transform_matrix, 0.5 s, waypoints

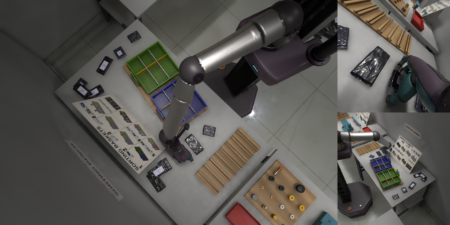R 541 265 759, 0 0 -100, -27 96 0, 31, tips 15 15 109, 16 78 109, 6 45 63, -10 42 56, -22 41 51. Base. Camera 607 217 1972, -7 -15 -99, -89 45 0
matrix: -0.962 -0.274 0.003 0.541 -0.274 0.962 -0.001 0.265 -0.003 -0.002 -1.000 0.759; gripper: 0.031; thumb: 0.015 0.015 0.109; index: 0.016 0.078 0.109; middle: 0.006 0.045 0.063; ring: -0.010 0.042 0.056; little: -0.022 0.041 0.051
base: 0.000 0.000 0.000

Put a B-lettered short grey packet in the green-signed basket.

matrix: -0.962 -0.275 0.003 0.541 -0.275 0.962 0.000 0.265 -0.003 -0.001 -1.000 0.779; gripper: 0.015; thumb: 0.016 0.024 0.108; index: 0.017 0.070 0.107; middle: 0.006 0.044 0.064; ring: -0.010 0.043 0.057; little: -0.022 0.042 0.052
